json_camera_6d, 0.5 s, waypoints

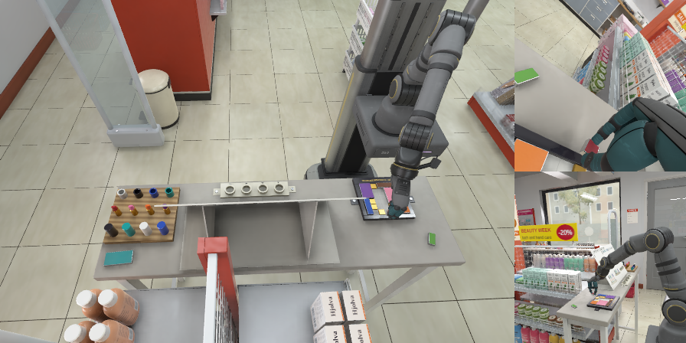R 372 111 819, -1 59 81, -28 78 -57, 5, tips 12 27 105, 13 53 106, 6 37 57. Base. Camera 1631, 1 -59 -81
{"arm": {"position": [0.372, 0.111, 0.819], "rotation": [0.961, 0.230, -0.156, -0.278, 0.775, -0.567], "gripper": 0.005, "thumb": [0.012, 0.027, 0.105], "index": [0.013, 0.053, 0.106], "middle": [0.006, 0.037, 0.057]}, "base": [0.000, 0.000, 0.000]}

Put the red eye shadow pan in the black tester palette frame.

{"arm": {"position": [0.345, 0.106, 0.838], "rotation": [0.999, -0.024, 0.030, 0.037, 0.807, -0.590], "gripper": 0.000, "thumb": [0.013, 0.032, 0.104], "index": [0.014, 0.048, 0.104], "middle": [0.006, 0.037, 0.057]}, "base": [0.000, 0.000, 0.000]}
